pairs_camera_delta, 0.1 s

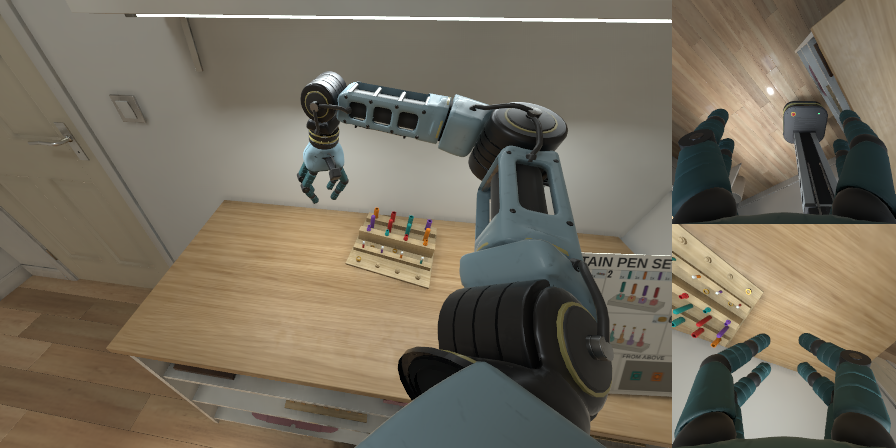R -32 -78 619, -5 65 76, -95 20 -24, 29, tips 19 -22 131, 19 23 131, -19 23 131, -19 -23 131. L -477 170 256, 0 75 66, 70 -47 54, 112, tips 19 66 131, 19 -66 131, -19 -66 131, -19 66 131. Base. Head -46 41. Camera 623, 0 -75 -66

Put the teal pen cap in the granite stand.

R: position x=+43 y=+0 z=+34 rotation rx=+1.4 ry=+4.5 rz=+4.0 grip=-10 thumb thumb_x=+0 thumb_y=+6 thumb_z=-2 index index_x=+0 index_y=-11 index_z=-3 middle middle_x=+0 middle_y=-11 middle_z=-3 ring ring_x=+0 ring_y=+11 ring_z=-3 | L: position x=+0 y=+0 z=+0 rotation rx=+0.0 ry=+0.0 rz=+0.0 | base forward=+0 left=+0 turn_left=+0.0 | head pan=+0.1 tilt=+0.0
